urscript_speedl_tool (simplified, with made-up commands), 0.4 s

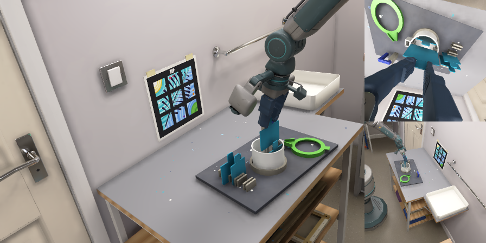R 172 440 821, -19 95 24, -78 0 -62, 23. Camera 619, -7 44 90, 99 17 0

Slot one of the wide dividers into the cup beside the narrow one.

speedl(in_tool([0.014, -0.001, 0.045, 0.00, 0.01, 0.00]), a=5)
rq_move(255)
